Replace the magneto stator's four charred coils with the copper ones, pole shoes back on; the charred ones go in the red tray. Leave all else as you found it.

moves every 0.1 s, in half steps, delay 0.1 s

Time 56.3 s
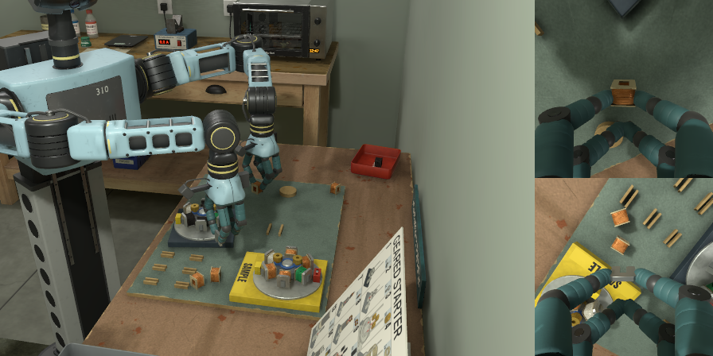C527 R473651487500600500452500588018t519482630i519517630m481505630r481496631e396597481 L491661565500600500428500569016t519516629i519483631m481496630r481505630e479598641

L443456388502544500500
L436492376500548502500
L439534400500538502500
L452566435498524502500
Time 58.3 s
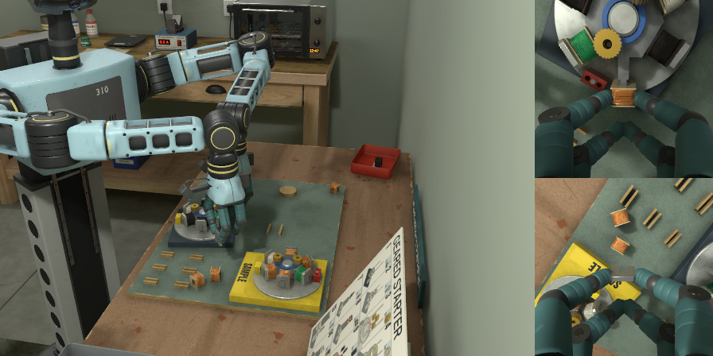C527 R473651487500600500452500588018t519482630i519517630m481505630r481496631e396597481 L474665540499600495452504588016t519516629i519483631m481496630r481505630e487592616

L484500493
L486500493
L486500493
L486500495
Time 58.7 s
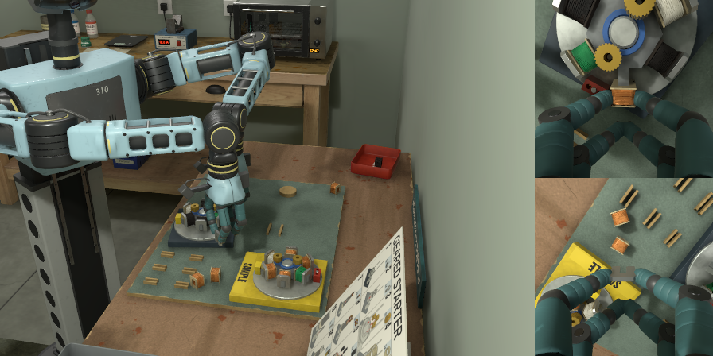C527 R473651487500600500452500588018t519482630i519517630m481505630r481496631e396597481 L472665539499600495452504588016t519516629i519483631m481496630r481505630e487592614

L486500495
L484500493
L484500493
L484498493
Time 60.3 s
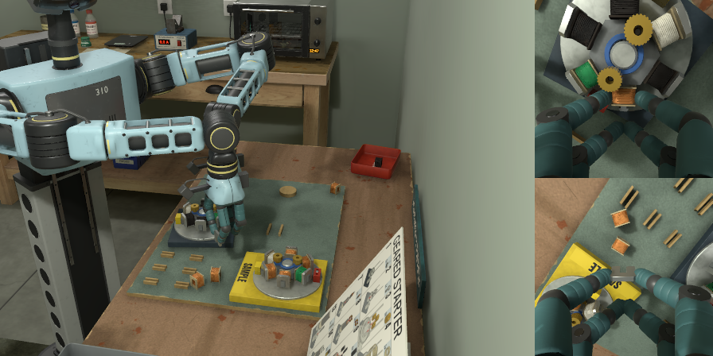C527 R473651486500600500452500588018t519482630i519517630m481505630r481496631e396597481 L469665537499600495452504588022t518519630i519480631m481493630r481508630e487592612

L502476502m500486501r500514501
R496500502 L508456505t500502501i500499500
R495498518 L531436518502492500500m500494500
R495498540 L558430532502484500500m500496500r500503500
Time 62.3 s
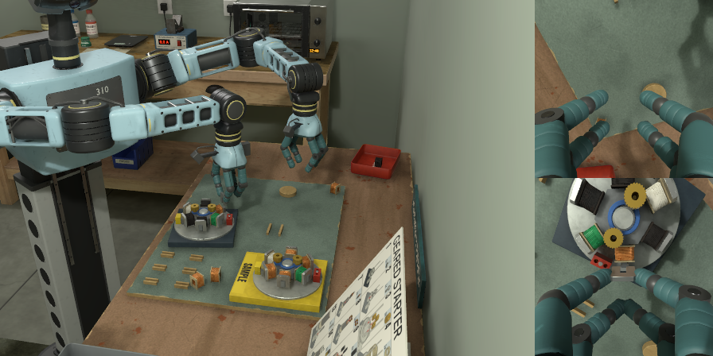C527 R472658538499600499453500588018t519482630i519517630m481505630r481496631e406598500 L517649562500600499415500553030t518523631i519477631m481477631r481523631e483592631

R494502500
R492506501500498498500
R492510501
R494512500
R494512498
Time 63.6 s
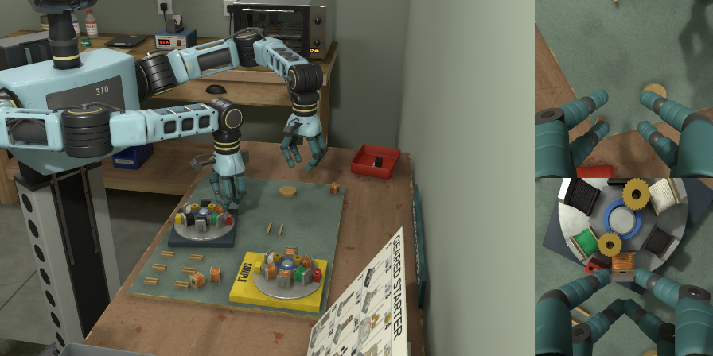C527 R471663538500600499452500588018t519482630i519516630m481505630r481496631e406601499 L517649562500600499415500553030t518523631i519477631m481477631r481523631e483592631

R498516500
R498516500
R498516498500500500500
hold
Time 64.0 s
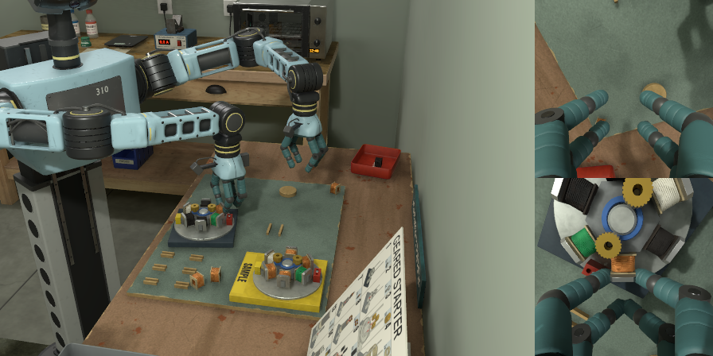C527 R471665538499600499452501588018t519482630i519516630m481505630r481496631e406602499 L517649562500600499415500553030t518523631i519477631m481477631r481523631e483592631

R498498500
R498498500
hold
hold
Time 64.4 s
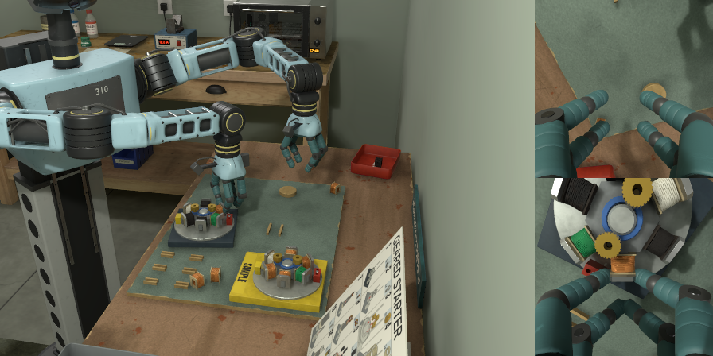C527 R471665538499600499452501588018t519482630i519516630m481505630r481496631e406602500 L517649562500600499415500553030t518523631i519477631m481477631r481523631e483592630

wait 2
R498500498t500525488i500461473m500465471r500537469
Rt500511496i500482492m500483491r500518490
Rt500499500i500501500m500501500r500499500
Rt500497500i500503500m500503500r500497500
Rt500495500i500504500m500504500r500495500
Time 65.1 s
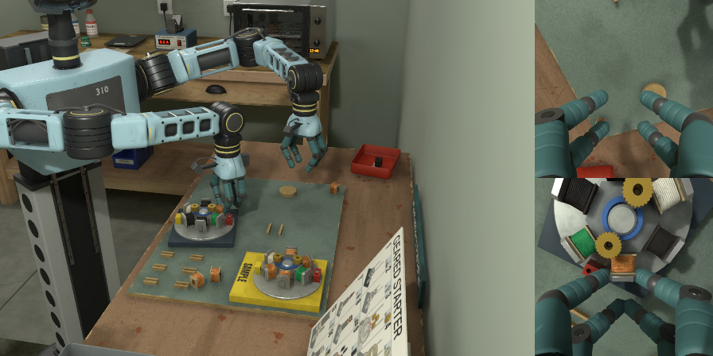C527 R471665538499600499452501588020t519481630i519517630m481506631r481495631e406602499 L517649562500600499415500553030t518523631i519477631m481477631r481523631e483592631

R496496500t500491501i500509501m500516500r500483500
R496476500i500510501r500483500
R494454502500494500500t500498501i500506501m500513500
R483440509500470500500t500503500i500499500m500507500
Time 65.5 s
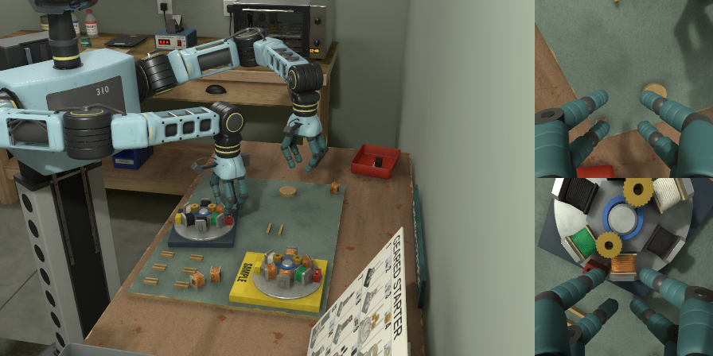C527 R471663538499600499452500588038t519472631i519526631m481520631r481480632e406600499 L517649562500600499415500553030t518523631i519477631m481477631r481523631e483592631

R469442520500440500500i500497500
R452460529500408500500t500502500
R442478534502388500500
R438494534502382500500
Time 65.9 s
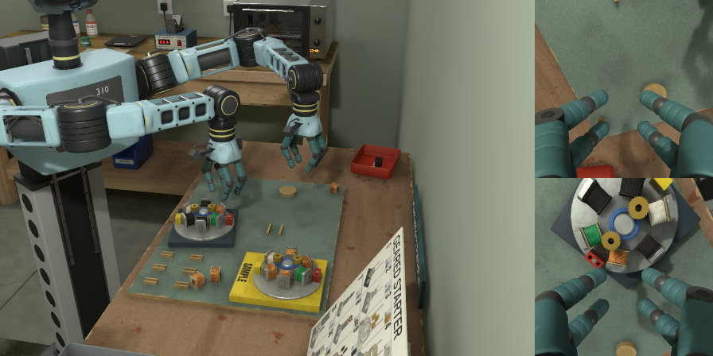C527 R467655541500600499430501571033t519476631i519525631m481524631r481476631e405597497 L517649562500600499415500553030t518523631i519477631m481477631r481523631e483592631

R442500530502390500500
R453512521500416500500
R469520512500444502500
R482520507500472502500
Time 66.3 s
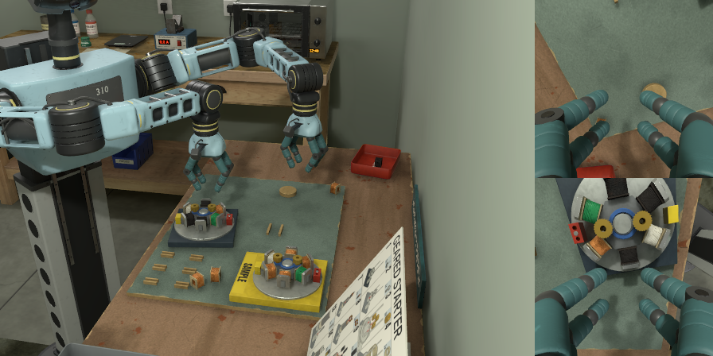C527 R457655546501600500401501510033t519476631i519524631m481524631r481476631e403597492 L517649562500600499415500553030t518523631i519477631m481477631r481523631e483592631

hold
hold
hold
hold
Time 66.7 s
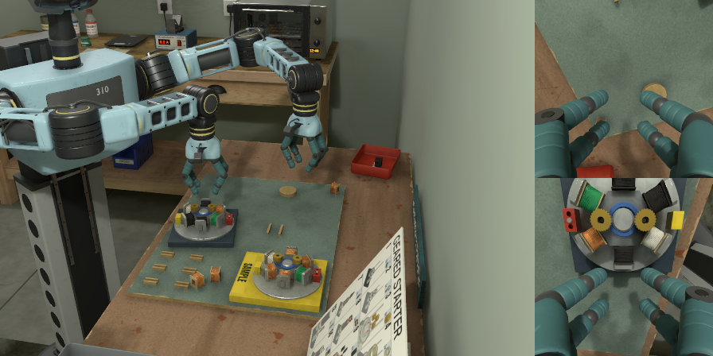C527 R456657547500600500400500502033t519476631i519524631m481524631r481476631e403598492 L517649562500600499415500553030t518523631i519477631m481477631r481523631e483592631

R496514498
R498528498
R498538498
R498536500t500506500i500496500m500495500r500506500
R496526500
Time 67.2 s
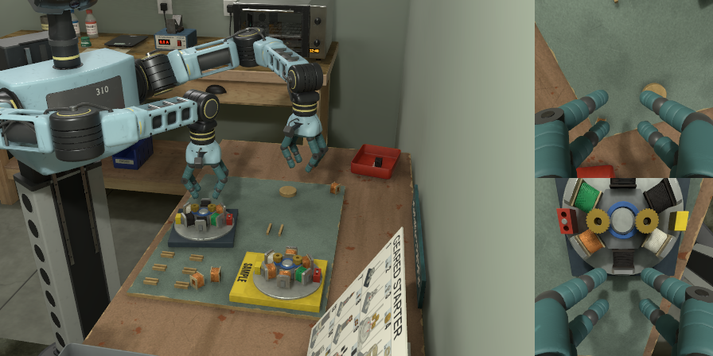C527 R456661547500600500400500502033t519476631i519524631m481524631r481476631e403599492 L517649562500600499415500553030t518523631i519477631m481477631r481523631e483592631

R496514500i500496500m500495500
Rt500506500i500496500m500495500r500506500
Rt500501500i500496500m500495500r500506500
Ri500499500m500495500
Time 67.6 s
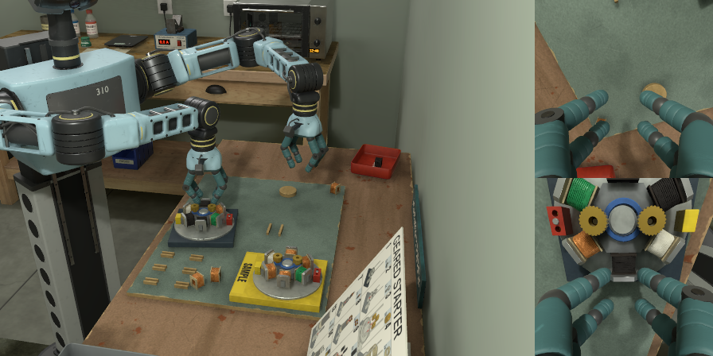C527 R456665547500600500400500502024t519481632i519520631m481519631r481482631e403601492 L517649562500600499415500553030t518523631i519477631m481477631r481523631e483592631

Rt500499499i500501500m500495500r500506500
Rm500495500r500506500
Rm500495500r500506500
Rm500495500r500506500
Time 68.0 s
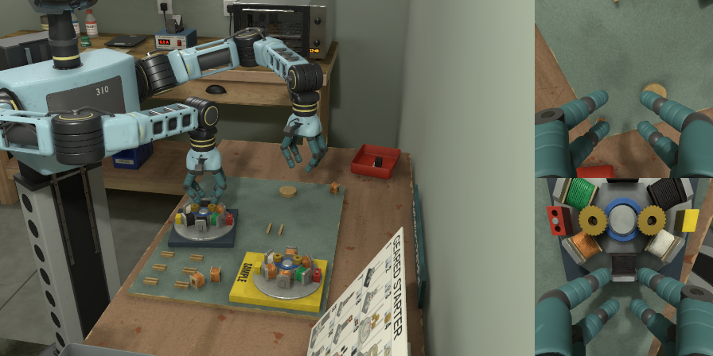C527 R456665547500600500400500502025t519480631i519521631m481513631r481488631e403601492 L517649562500600499415500553030t518523631i519477631m481477631r481523631e483592631

Rm500495500r500506500
Rm500495500
Rm500495500
Rt500512496i500482493m500484491r500517490
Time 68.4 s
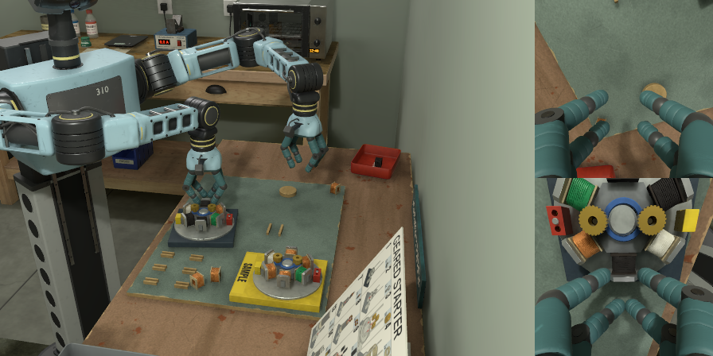C527 R456665547500600500400500502025t519480631i519521631m481508631r481494632e403601492 L517649562500600499415500553030t518523631i519477631m481477631r481523631e483592631

Rt500523489i500465482m500468477r500533476
Rt500531482i500456469m500460463r500542461
Ri500457471m500461465r500540463
Rt500529484i500457470m500461465r500540463
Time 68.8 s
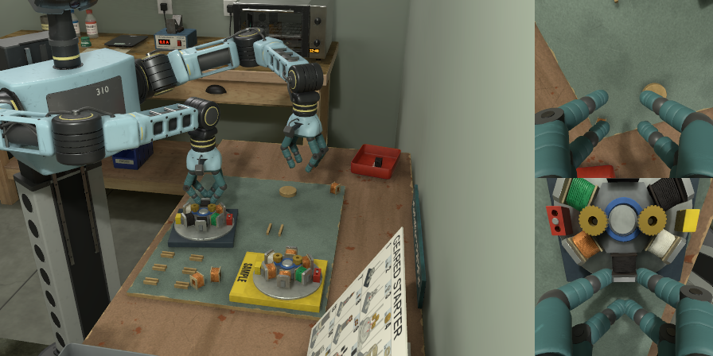C527 R456665547500600500400500502018t519484629i519518630m481505630r481496631e403601492 L517649562500600499415500553030t518523631i519477631m481477631r481523631e483592631

hold
R496490500
R496480500
R496472500
R496464500
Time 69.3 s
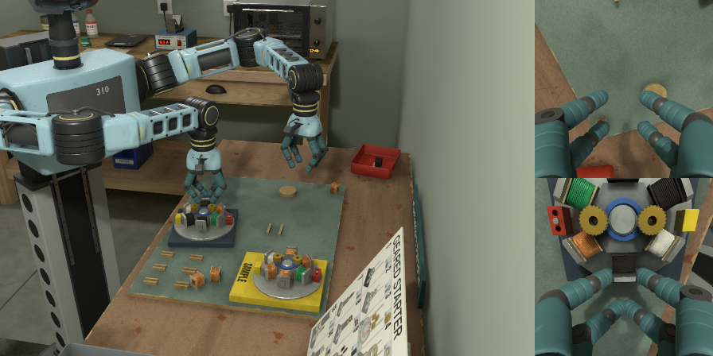C527 R456664547500600500400500502018t519484629i519518630m481505630r481496631e403601492 L517649562500600499415500553030t518523631i519477631m481477631r481523631e483592631

R496450498500502500500
R499438490500504500500
R511438455500514500500
R522456414500526500500 L494500498
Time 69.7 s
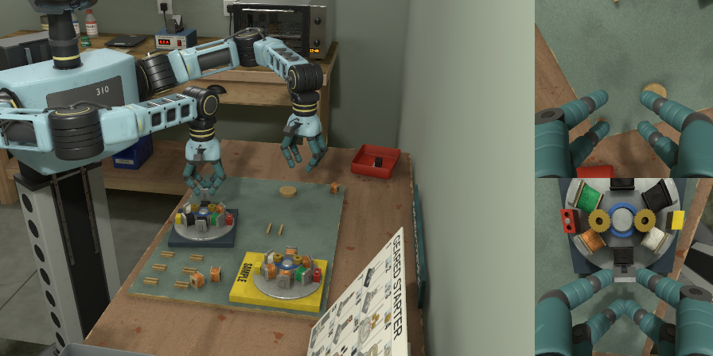C527 R456657546500600500400500503018t519484629i519518630m481505630r481496631e402597492 L517649562500600499415500553030t518523631i519477631m481477631r481523631e483592631

R534480376500536500500 L476500494500494500500
R537494355500542500500 L451502485500488500500
R540500349500544500500 L412504476500478500500
R538500349498544500500 L382506468500472500500
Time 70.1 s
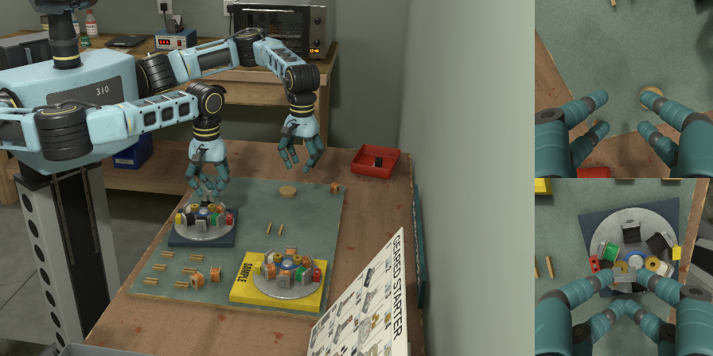C527 R462651529500600501402500521018t519484629i519518630m481505630r481496631e398595484 L514649561500600499414500550030t518523631i519477631m481477631r481523631e483592631

R537500359498540500500 L353508461500464500500
R532498374498536498500 L339510456500460502500e505484478
R524498400498528498500 L331510453500458502500e509478461
R515500429498522498500 L331512453500460502500e512472443
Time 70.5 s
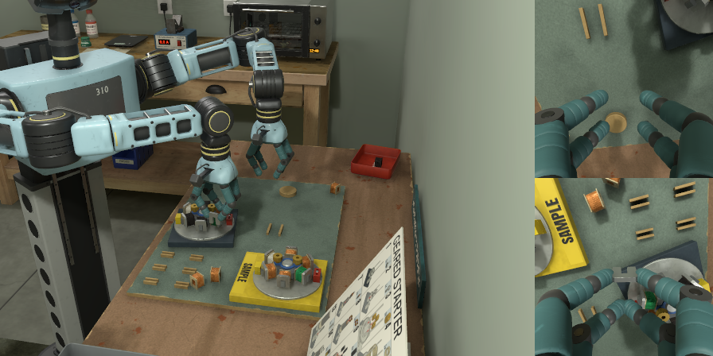C527 R469651502500600501411499546018t519484629i519518630m481505630r481496631e395597479 L489651554501600500405501530030t518523631i519477631m481477631r481523631e483590629

R507500459 L337510457498462502500e512472433
L351512462498464502500e509470423
L388518471498472502500
L427524481500482504500
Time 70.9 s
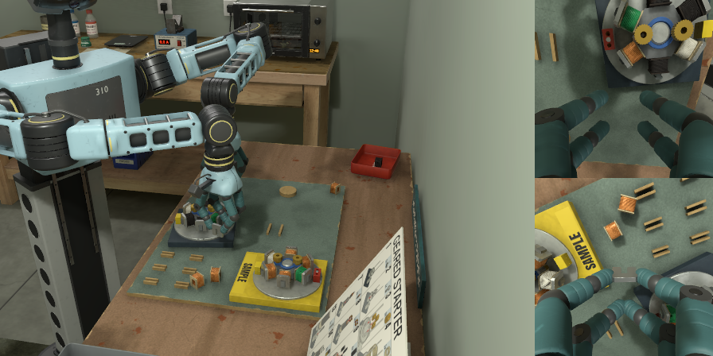C527 R471652495500600500415500553018t519484629i519518630m481505630r481496631e395597479 L466653547502600500401502511030t518523631i519477631m481477631r481523631e485587620

Rt500528485i500456469 L463522490
hold
hold
hold
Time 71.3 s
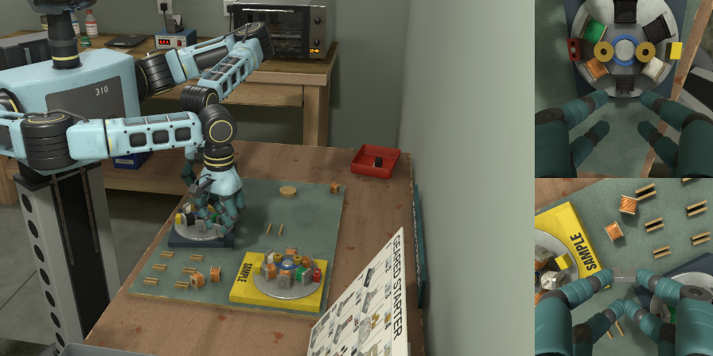C527 R471651495500600500415500552018t519484629i519518630m481505630r481496631e395597479 L456656545500600500400500503030t518523631i519477631m481477631r481523631e485586614

hold
L496516496
L496534494500500498500
L496544496
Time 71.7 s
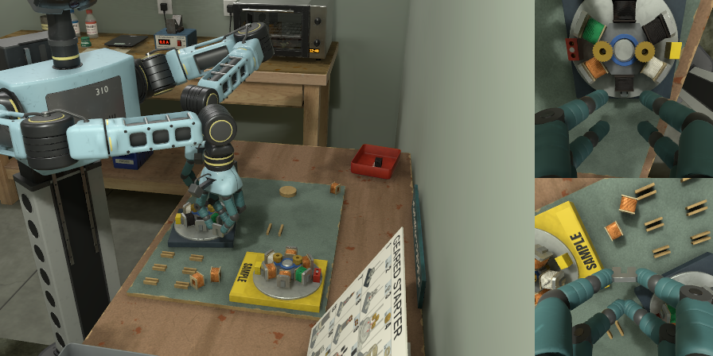C527 R471651495500600500415500552018t519484629i519518630m481505630r481496631e395597479 L456657545500600500400500503030t518523631i519477631m481477631r481523631e485586614

L496542498t500496500i500505500m500505500r500495500
L496528500
L496516500t500496500i500505500m500505500r500495500
Lt500496500i500505500m500505500r500495500
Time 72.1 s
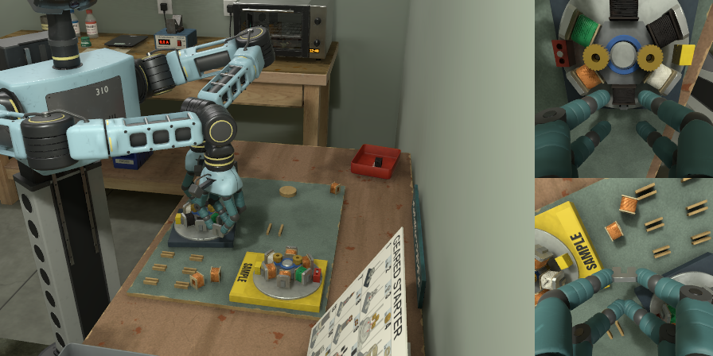C527 R471651495500600500415500552018t519484629i519518630m481505630r481496631e395597479 L456664544500600500400500503024t518520631i519480631m481480631r481520631e486588611

Lt500496500i500500499m500505500r500495500
Lt500501500i500499500m500505500r500495500
Lt500501500m500505500r500495500
Lm500505500r500495500
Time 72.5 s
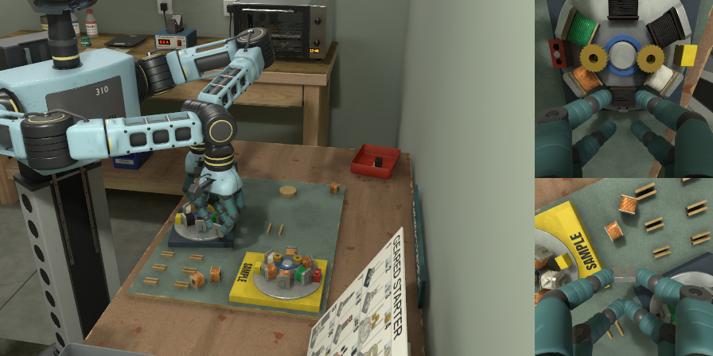C527 R471651495500600500415500552018t519484629i519518630m481505630r481496631e395597479 L456665544501600500400501503021t518518631i519480631m481485631r481515631e486589611

Lm500505500r500495500
Lm500505500r500495500
Lm500505500r500495500
Lm500505500r500495500
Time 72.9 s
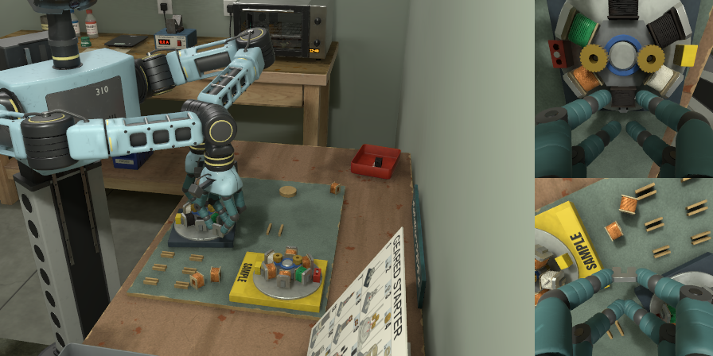C527 R471651495500600500415500552018t519484629i519518630m481505630r481496631e395597479 L456665544501600500400501503023t518519631i519480631m481490631r481509631e486589611

Lt500494498i500509497m500508496r500492496
Lt500481492i500528487m500525484r500475484
Lt500499500i500502500m500503499r500497499
Lt500488495i500519492m500519489r500480489
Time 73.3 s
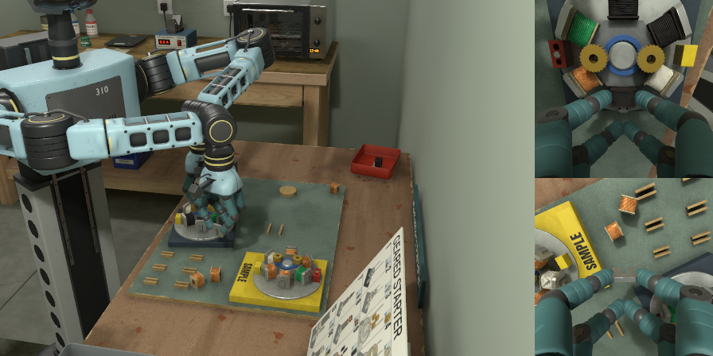C527 R471651495500600500415500552018t519484629i519518630m481505630r481496631e395597479 L456665544501600500400501503017t518516630i519482630m481495630r481505630e486589611

Lt500477489i500535480m500534476r500466475
Lt500470482i500544468m500541463r500458462
L498498502t500471483i500543469r500459463
Rt500527486i500456468 L499498512
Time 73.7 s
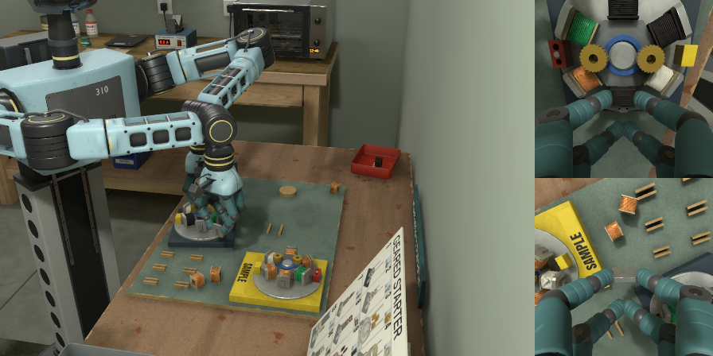C527 R471651495500600500415500552018t519484629i519518630m481505630r481496631e395597479 L456665544501600500400501503016t518515629i519483631m481495630r481504630e486589611

L497498522t500473484
L498498532
L498498536
L498492536
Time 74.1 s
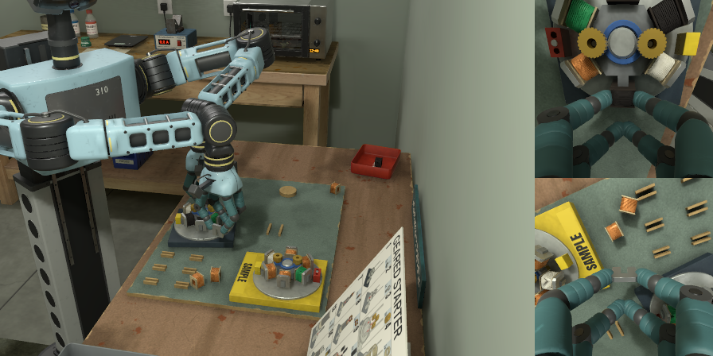C527 R471652495500600500415500552018t519484629i519518630m481505630r481496631e395597479 L456665547501600500400501503016t518515629i519483631m481495630r481504630e486589614

L498482534
L500452532500498500500
L508424534500496500500e482480555
L539422550500486498500
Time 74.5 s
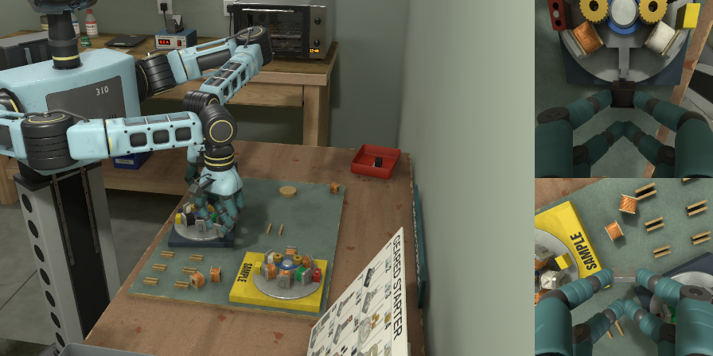C527 R471651495500600500415500552018t519484629i519518630m481505630r481496631e395597479 L457661553501600499400501502016t518515629i519483631m481495630r481504630e485590621

L573440569500474496500
L604466587500464494500
L621484596499458492500t501473485i500544468
L627496598501456492500
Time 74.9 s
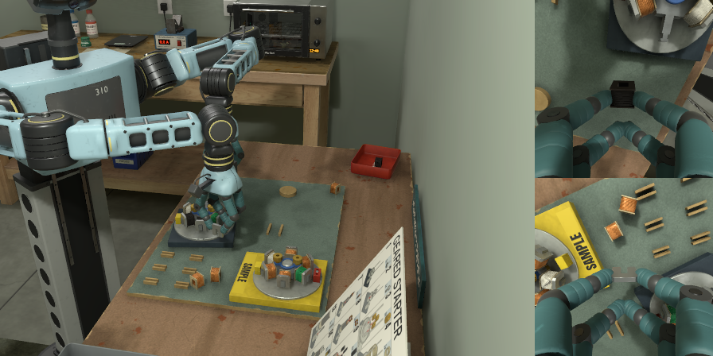C527 R471651495500600500415500552018t519484629i519518630m481505630r481496631e395597479 L469651565503600498401502488016t518515629i519483631m481495630r481504630e479593639

L627500598501454490500
L627500596503454490500
L627498596503454490500
L627498596503456490500
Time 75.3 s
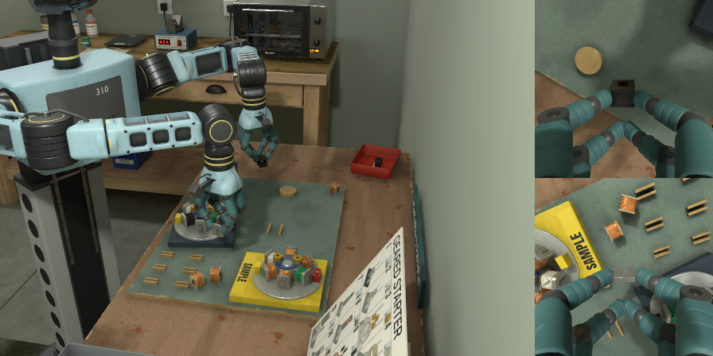C527 R471651495500600500415500552018t519484629i519518630m481505630r481496631e395597479 L491651581507600499408506462016t519515629i519483631m481495630r481504630e470604654

L629500596503456490500
L629500596503454490500
L630498594505454490500
L630498592505454490500
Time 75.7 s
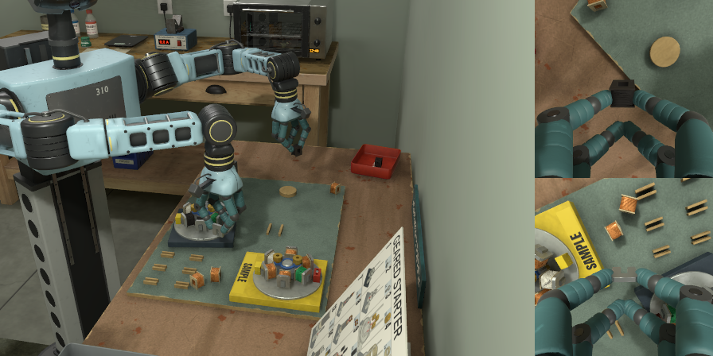C527 R471651495500600500415500552018t519484629i519518630m481505630r481496631e395597479 L514651597511599503421510440016t519515629i519483631m481495630r481504630e465608658

L630498592507456489500
L630498592505456490500
L630498592507456489500
L630500592507456489500e545466449
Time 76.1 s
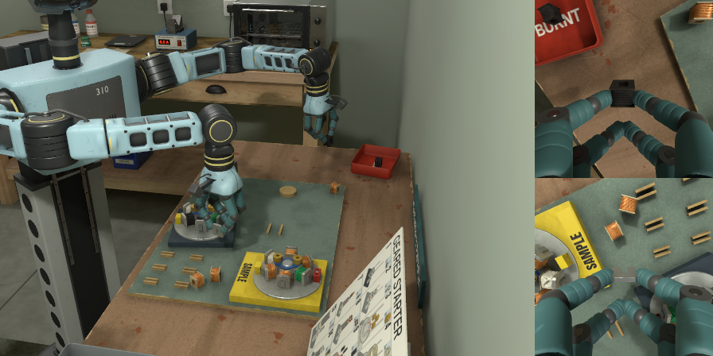C527 R471651495500600500415500552018t519484629i519518630m481505630r481496631e395597479 L536651612513599508439515422016t519515629i519483631m481495630r481504630e468606656

Re502496506 L626508588507458491500e552460434
L613528579505468492500e553466426
L597546568503478492500e549478423
L572550551503488492500e540496433
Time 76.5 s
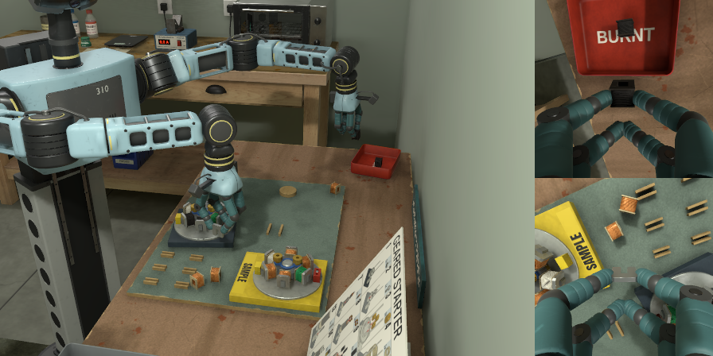C527 R471652495500600500415500552018t519484629i519518630m481505630r481496631e395596479 L559656628513598515460518410016t519515629i519483631m481495630r481504630e478599643

L548544535t499474486i501544467
L525528518
Ri500456467
hold
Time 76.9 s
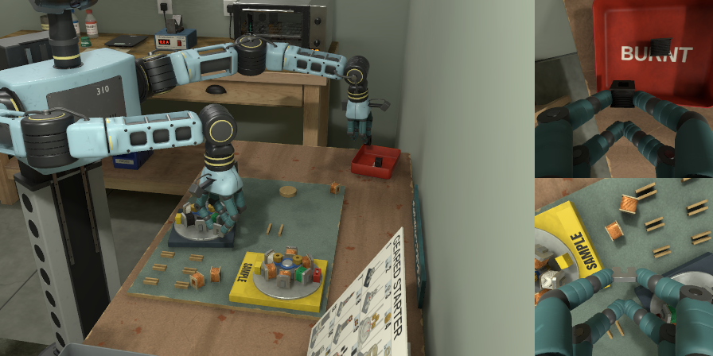C527 R471651495500600500415500552018t519484629i519518630m481505630r481496631e395596479 L565662632514598516462520409016t518515629i519483631m481495630r481504630e481600637

hold
hold
L496514500
L496532500502502500500
L496546500
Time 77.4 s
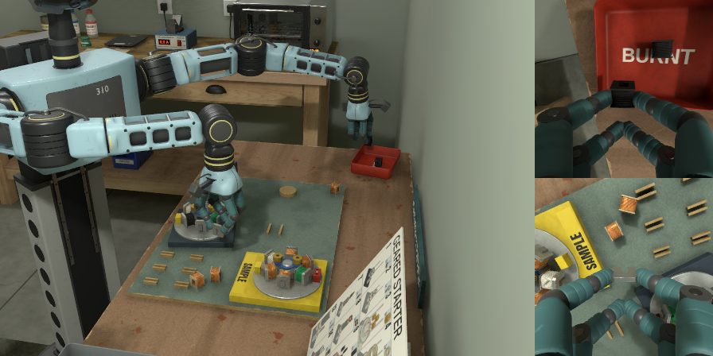C527 R471651495500600500415500552018t519484629i519518630m481505630r481496631e395596479 L566664632515598516462521410016t518515629i519483631m481495630r481504630e482600636

L496550500
L496542500
L496530500
L496516500
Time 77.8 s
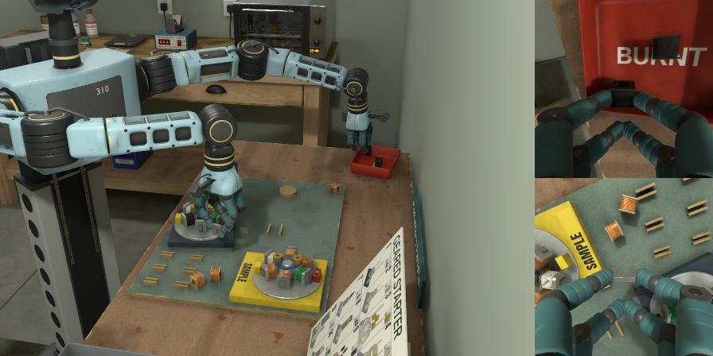C527 R471651495500600500415500552018t519484629i519518630m481505630r481496631e395596479 L566672633515597517462521410016t518515629i519483631m481495630r481504630e483603634

hold
hold
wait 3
L494496498
hold
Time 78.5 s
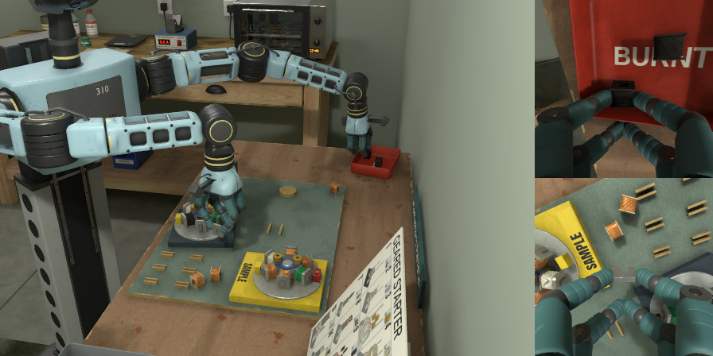C527 R471651495500600500415500552018t519484629i519518630m481505630r481496631e395596479 L566674633515597517462521410016t518515629i519483631m481495630r481504630e483603634

Li501544466
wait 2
Lt500486494i501526487m500524485r500476485
Lt500499500i500499500m500501500r500501500
Lt500502500i500498500m500498500r500502500
Lt500504500i500496500m500496500r500504500
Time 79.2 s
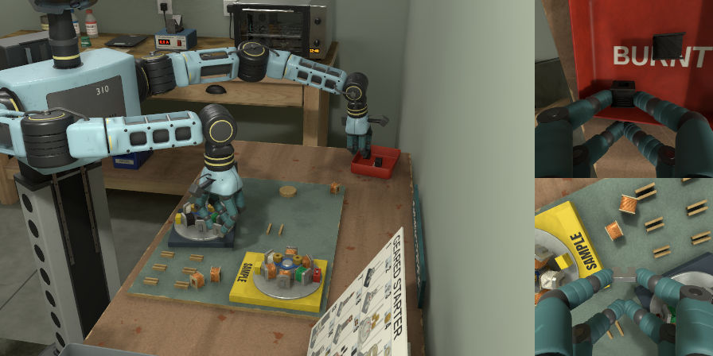C527 R471651495500600500415500552018t519484629i519518630m481505630r481496631e395596479 L566674632515597517462521410017t518516629i519482631m481495631r481505631e483603634

Lt500508501i500494500m500487500r500512500
Lt500510501i500493500m500485500r500515500
Lt500506501i500495500
Lt500500501i500501500m500492500r500508500
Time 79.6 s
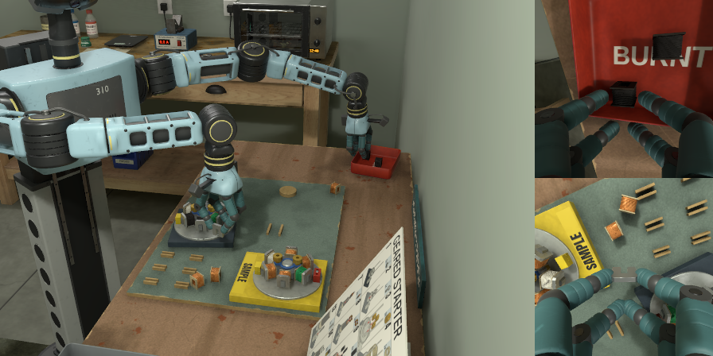C527 R471651495500600500415500552018t519484629i519518630m481505630r481496631e395596479 L566674632515597517462521410033t518525630i519475631m481483631r481517631e483603634

L496486500
L496466500r500502500
Rt500526487i500456466 L491438493498500500500
L485414481498502502500
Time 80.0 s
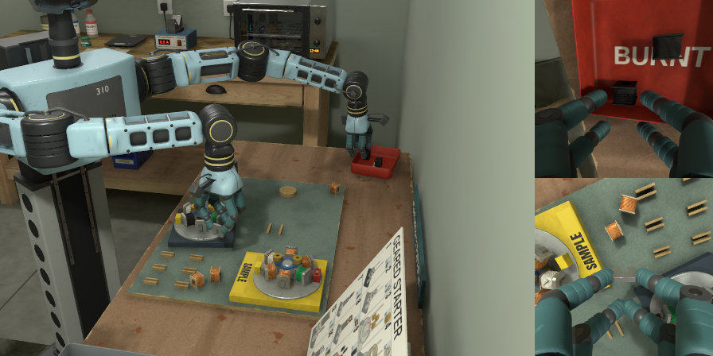C527 R471651495500600500415500552018t519484629i519518630m481505630r481496631e395596479 L566672632515597517462521410031t518523631i519476631m481477631r481522631e482603635

L469418454496508506500t500501500i500499500m500498500r500502500
L448446413495516510500
L430476380491522515500
L419492361489526517500
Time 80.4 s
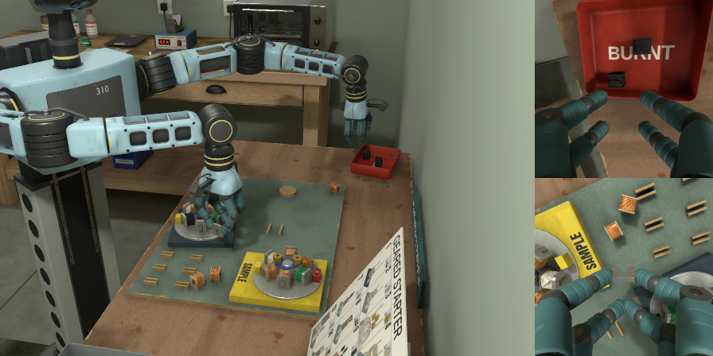C527 R471651495500600500415500552018t519483630i519517630m481505630r481496631e395596479 L562660626513598514458518411031t518524631i519476631m481476631r481524631e480599639

L417496357489526519500
L417496357491526521500
L419498361491526521500
L423502369491524519500
